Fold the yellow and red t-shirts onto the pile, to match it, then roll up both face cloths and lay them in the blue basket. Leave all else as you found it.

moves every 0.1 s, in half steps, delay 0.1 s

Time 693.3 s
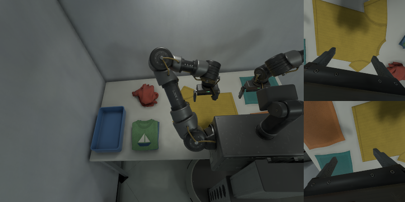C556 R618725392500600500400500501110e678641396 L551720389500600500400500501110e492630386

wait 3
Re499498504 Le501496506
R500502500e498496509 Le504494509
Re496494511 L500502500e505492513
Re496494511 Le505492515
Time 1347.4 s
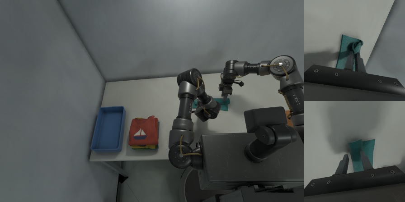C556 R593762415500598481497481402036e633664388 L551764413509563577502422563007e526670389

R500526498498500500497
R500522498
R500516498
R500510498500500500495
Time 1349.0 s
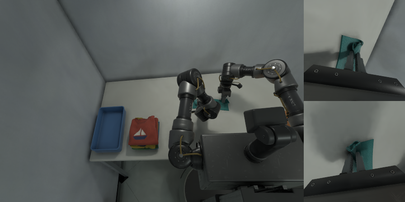C556 R592767413499596472497472404011e630670389 L551764413509563577502422563007e526670389

R501508496498500500495
hold
hold
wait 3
R501504496502498500500 L501498504500500500505
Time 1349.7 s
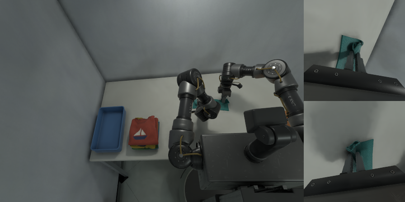C556 R592767413499596471497471404010e630670389 L551764413509563577502422563007e526670389

R501500494504498499500 L500496508498500500507
R500498492506500499500 L500494510
R500498492506500499500 L499494506498500498508
R501498494506500501500 L500494502
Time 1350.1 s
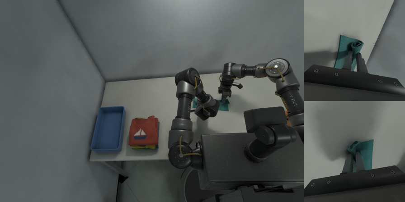C556 R592766412500597474497474403010e632669389 L551764414509563577502423564021e523669389

R502498498504498501500 L502494500498500498500
L500496492492500500500
R502500500502500500500 L500498482486500501500
R500500498 L497498476484500501500
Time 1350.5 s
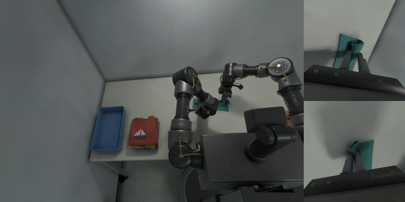C556 R593766411499597477498477403010e634667389 L551763413509566574502425566022e520667389

L499496476482500502503
L499490484478498503500
L500482492474498501504
L500476498472498502500
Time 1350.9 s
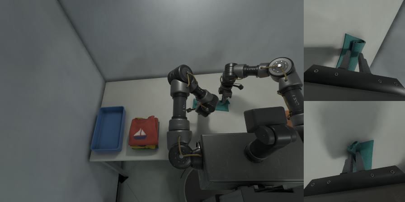C556 R593766411499597478497478403010e634667389 L551761409508576565502435576026e514663389

L500474500472500502500
L500478502468500505500
L501484506466498505500
L501488512462498504500e472482492
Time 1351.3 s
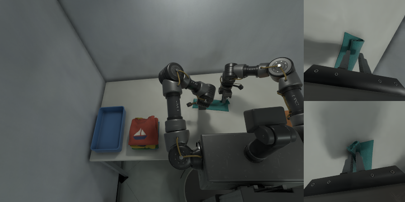C556 R593766411500597478497478403010e634667389 L551757409505588548503452588026e503656387

L502490518462498504503
L500492520462500504500
L502496518462500504500
L501500516464500504500
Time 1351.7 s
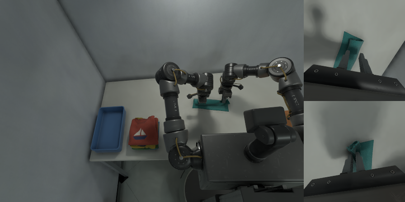C556 R593766411499597478497478403010e634667389 L551755413502597524503476597029e499654386

L501504514468498503500
L499506515468498503500
L499508515468500503503
L501510514468500503500
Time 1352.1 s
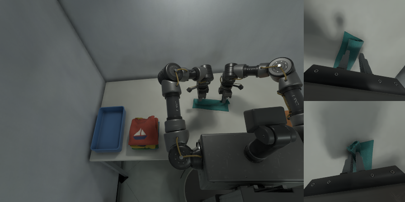C556 R593766411499597478497478403010e634667389 L551755416501600501502499600032e502657388

L501512512472500502500
L502508508482500502500
hold
R500500500
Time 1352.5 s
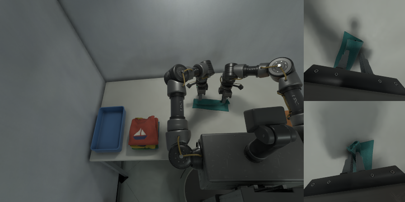C556 R593766411499597478497478403010e634667389 L551757418499599484503516599032e510662389

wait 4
R500502500
hold
hold
hold
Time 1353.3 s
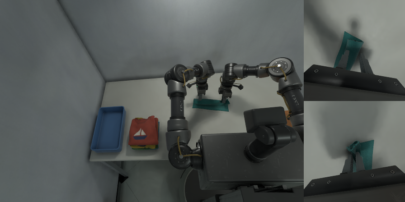C556 R593766411499597478497478403010e634667389 L551757418499599485503515599032e510662389

R501494504504500499500
R500488510510500500500
R501486512512500499500
R500486510515500501500
R500488508520500500500
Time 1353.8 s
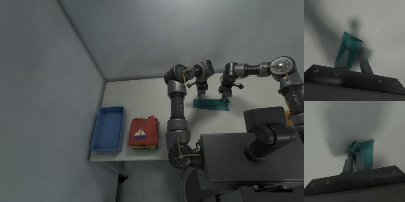C556 R593764413500598482497482402010e635666389 L551757418499599485503515599032e510662389

R500490510529500500500e521472494
R500492508535500501500
R500492508535500501500
R500492508535500501500
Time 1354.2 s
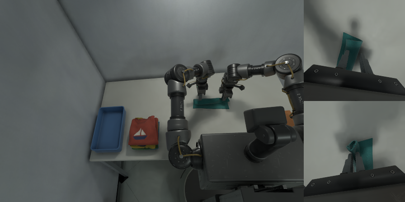C556 R593762415500600500497500400009e639661388 L551757418499599485503515599032e510661389

R500494510535498501500
R500496508535498501500
R501498506535498503500
R500500502535500503500
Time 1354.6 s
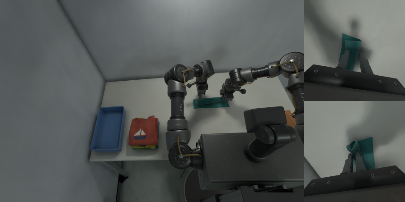C556 R593761416499597523498523403009e642659387 L551757418499599485503515599032e510661389

R500500500535500503500
R500500498535500501500
R500500498535498501500e472502502
R499502496533498499500
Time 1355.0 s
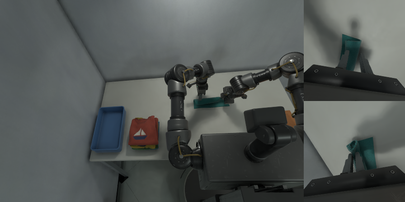C556 R593761417497589545497545411009e641659387 L551757418499599485503515599032e510661389

R499500496533498499500e464518505
R501502494531500500500
R501504494531500502500
R501502496533498501500
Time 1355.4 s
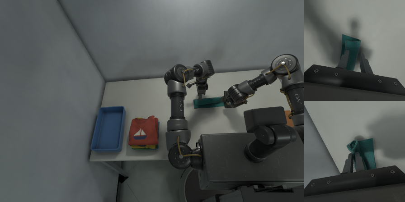C556 R593761416497578563498563422008e634662388 L551757418499599485503515599032e510662389

R499502494531498500500
R497504495520498500500
R497506495510500500500
R501506494
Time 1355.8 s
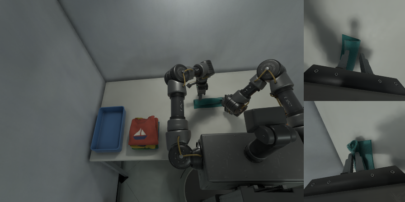C556 R592762414495565576498576435008e621667388 L551757418499599485503515599032e510661389

R500508492504500499500
R501508487
R500508482
R499504478e459500490
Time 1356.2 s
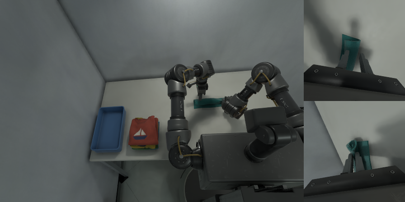C556 R593764413495563578499578437008e616670387 L551757418499599485503515599032e510661389

R500504480e454496487
R499500488
R499500496
hold
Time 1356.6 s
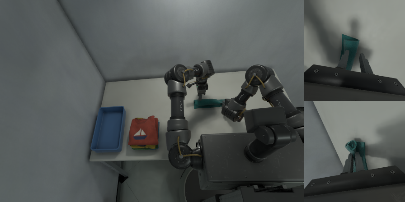C556 R592764409495563578499578437008e609670385 L551757418499599485503515599032e510662389

hold
hold
L504514497496500499500
L507528494494500499504
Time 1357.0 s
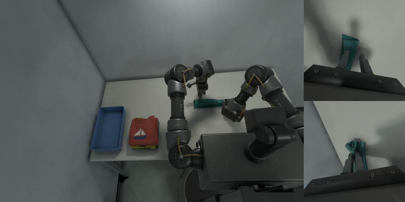C556 R592764409495563578499578437008e609670385 L551757418499599485503515599032e510662389

L509536492492500500500
L507534492492500500500
L503530495
L499526496498500500497
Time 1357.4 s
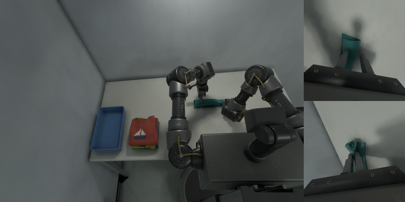C556 R592764409495563578499578437008e609670385 L553763417500598480503520598036e513667390

L500522498
L500518498500500500494
L502512498
L500508498500500500495
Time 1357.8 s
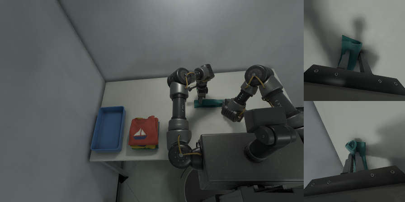C556 R592764409495563578499578437008e609670385 L553767416500598479503521598028e513670391

L499508496
L499508496498500500494
L501508494496500501500
L501510494494500501494
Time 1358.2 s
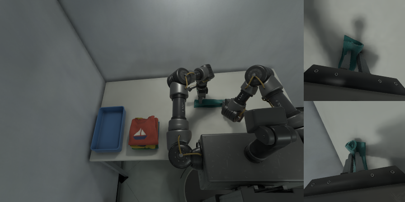C556 R592764409495563578499578437008e609670385 L553767416500598478503522597021e513670391

L500510492494500501500
L500510492494500499493
L500510492492502500500
L498512492492502500495
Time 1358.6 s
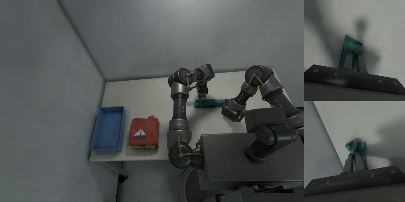C556 R592764409495563578499578437008e609670385 L553767415500597474502526597012e515670391

L499510494494500501500
L499512496496500501495
L499512496498500500495
hold
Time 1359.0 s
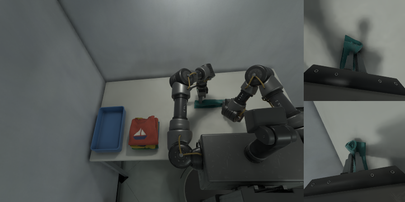C556 R592764409495563578499578437008e609670385 L553767414499596471503529596008e516671391

hold
hold
R501498504 L497508496502500502500
R500496508498500500508 L497504495504500501500
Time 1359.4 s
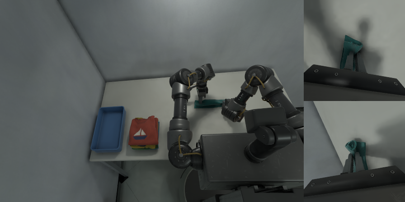C556 R592764409495563578499578437008e609670385 L553767414500596471503529596008e516671391

R500496508 L497502495504500501500e485486499
R501496506498502500516 L497500495504500501500
R500494502498502500500 L497500496504502501500
R500494500496500501500 L497500496504500501500
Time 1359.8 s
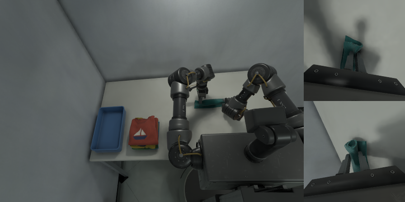C556 R593763410496564577498577436024e612668386 L553766413499597474503526597008e514669390

R500496492492500500500
R501498484486500501500 L500500500502500500500
R499498478484500501500
R499496478482500500503
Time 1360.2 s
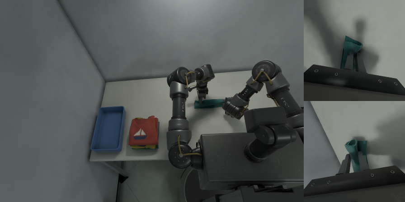C556 R593762408496569573498573431024e616665386 L552766413499597476503524597008e513668390

R499490484477502499500
R500482492473502499504
R499476496473502499500 L500502500
R500474498471500500500
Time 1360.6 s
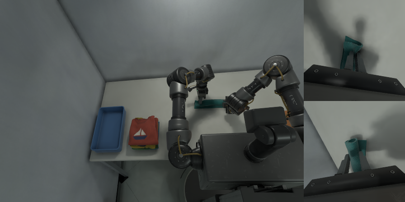C556 R593760405497579561497561421028e626660387 L552766413499597476503524597008e513668390

R498476502467500499500e561466491
R499484506465502499500
R501488514463502500500
R502492518463502498500
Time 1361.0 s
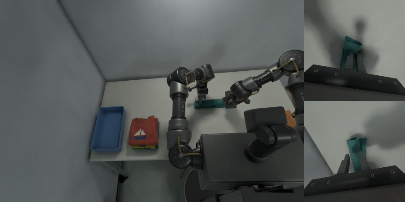C556 R592756406498590543497542410028e638654385 L552766413499597476503524597008e513668390

R500494520463500498500
R500496518463500498503
R499500516463500500500
R501502516465500499500
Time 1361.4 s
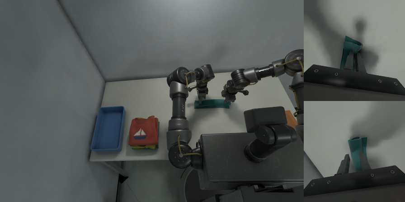C556 R593755410500598518497518402031e644654385 L552766413499597476503524597008e513668390

R501506514467500501500
R499506515469502500500
R501510512469502498500
R501512512471500498500
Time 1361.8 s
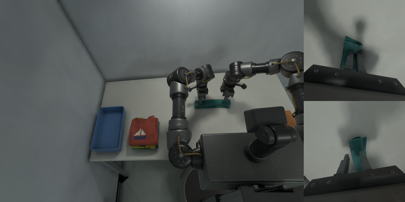C556 R593756413499600495497495400031e641658387 L552766413499597476503524597008e513668390

R500510508482500500500
hold
R500498500498500500500
hold
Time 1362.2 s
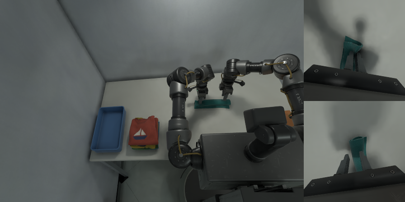C556 R593757414500599484497484401031e636661388 L552766413499597476503524597008e513668390

hold
hold
R500516498498500500503
R501532496496500501505
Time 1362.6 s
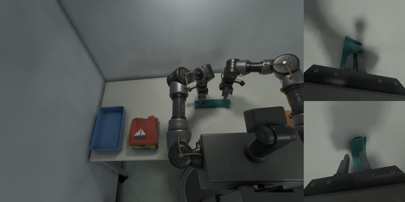C556 R593757414500599484497484401031e636661388 L552766413499597476503524597008e513668390

R501540494494500499500e487522505
R501534496494500499503e489522504
R499530496e491520504
R499528496500500500497
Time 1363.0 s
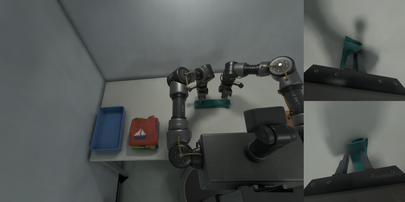C556 R593764413500598480497480402036e634665389 L552766413499597476503524597008e513668390

R500522498
R502518498500500500495
R502512498
R501510496500500500495
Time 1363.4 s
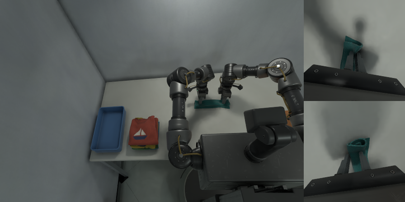C556 R592767413499598480497480402028e634668389 L552766413499597476503524597008e513668390

R503510493498500500500
R503510495498500498495
R503510493496498499500
R501510494496498499493
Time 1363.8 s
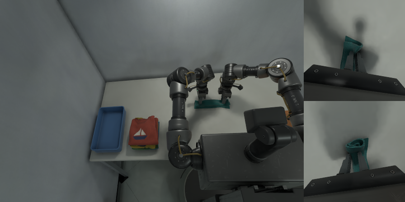C556 R592767412499598478497478402021e634669389 L552766413499597476503524597008e513668390

R502510491494500499500
R502510491492500500493 L500502500
R502510491492500500500
R500512492492500500495
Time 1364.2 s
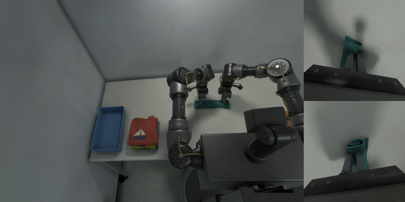C556 R592767411499597474497474403012e633669389 L552766413499597476503524597008e513668390

R501510494
R501512496498500498495
R501512496498500498495
R501512496
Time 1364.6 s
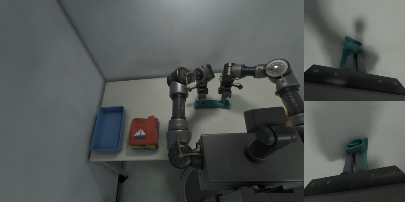C556 R592767411499596472497472404008e632670389 L552766413499597476503524597008e513668390

hold
hold
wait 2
R503502495502498500500 L500496502
R503490495506498499500 L500490502502500500500
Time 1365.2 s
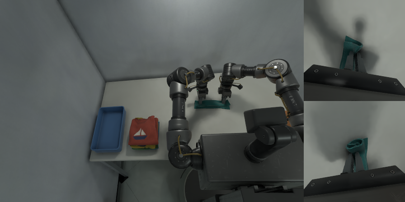C556 R592767411499596471497471404008e632670389 L552766413499597476503524597008e513668390

R503480495508500498500 L500482502
R504472497508500498500 L498474500504500499500
R502462500508500498500 L498466500506500501500
R500456498508500498500 L498460498506500501500
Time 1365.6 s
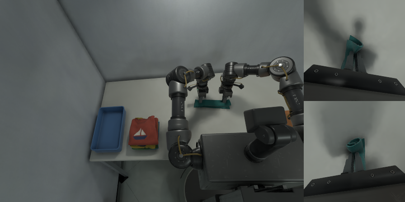C556 R593762410500597476497476403007e635666389 L552762413500597478503522597008e512666390

R499452496508500500500 L499454496506500501500
R500450498510500500500 L501448494506500501500
R506448501506496501500 L505448493506496501500
R513446501504490499500e509452484 L512446491504492499500
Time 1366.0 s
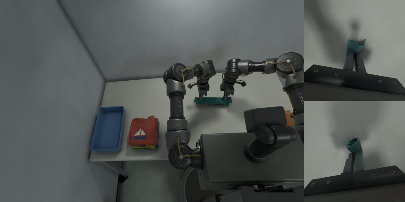C556 R593753410500598483497483402007e638659387 L552752413499598482503518598008e509659388

R526444505502488500500e514448481 L525444491502488500500
R534444505502488500500 L538444488502488500500
R544444505500488500500 L549444488502488502500
R548448506502488500500 L552448487502488502500
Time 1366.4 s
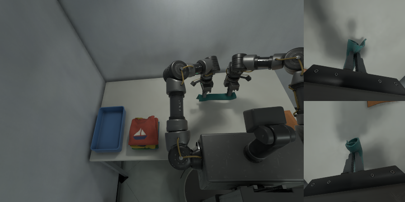C556 R597743411501599484504484401006e641649384 L557743411501599484496516599007e509652386

R550452506502488500500 L552450487502488502500
R546456505502488502500 L550456485502488500500
R544460505502488502500 L549462488502488500500
R542466505502486500500 L545468489502486500500
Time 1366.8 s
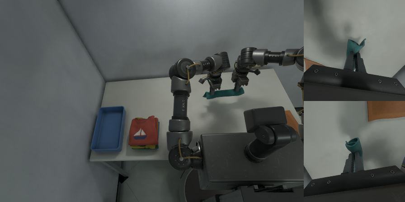C556 R607732412502599486513486402006e647642380 L568732408501599486488514598007e516647384

R544468507502484500500 L546470486502486502500e534482487
R544470505502486500500 L546470486502484502500e536480484
R544472505502486500500 L548472486502486500500e537478482
R546474505502486500500 L550474485502484500500e537478480
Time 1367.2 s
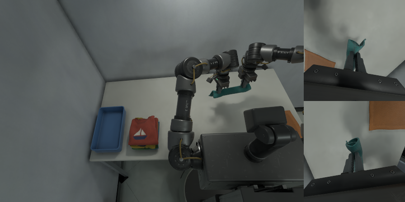C556 R616726413503599488522487403006e653637376 L577726405502599487478513597007e523644381

R544476507502484500500 L549476488502484500500e539482480
R546478507502486502500 L548478486502486500500
R546484507502486502500 L550482485502486500500
R546486507502486500500 L550486485502486502500
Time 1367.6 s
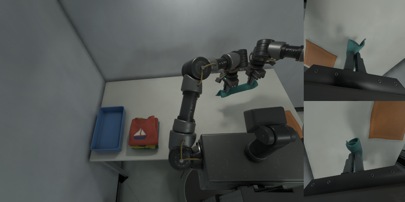C556 R625721414504599489531489406006e657633372 L587721403503599489469512594007e530640377

R529492504 L533492491502490502500
hold
L498500500
hold
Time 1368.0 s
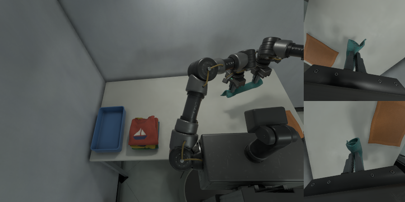C556 R630720415504599490536489407006e660632371 L593720401503599490464510593007e536640375

hold
hold
hold
R502498498
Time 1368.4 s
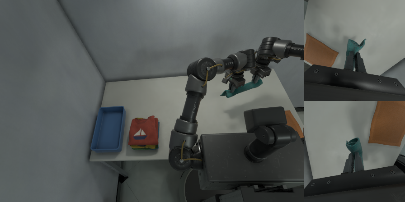C556 R630720415505599490536489407006e660632371 L593720401503599490464511593007e536640375

hold
hold
R500500500
hold
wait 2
